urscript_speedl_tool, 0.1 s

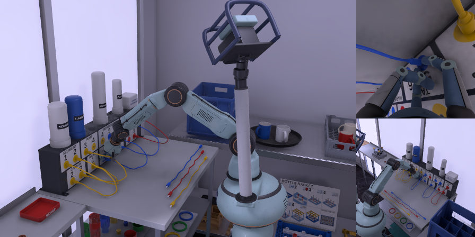R -366 849 1766, -38 83 41, -86 -48 18, 32, tips 0 28 102, 17 14 145, -17 14 145. Base. Camera 889, 1 33 94, 100 -2 0

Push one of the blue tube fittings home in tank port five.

speedl(in_tool([-0.002, -0.045, -0.021, -0.44, 0.04, 0.00]), a=5)
rq_move(177)
set_thumb([0.000, 0.000, 0.000])
set_index([0.051, -0.017, 0.000])
set_middle([-0.045, -0.025, -0.002])
set_base([0.000, 0.000, 0.00])
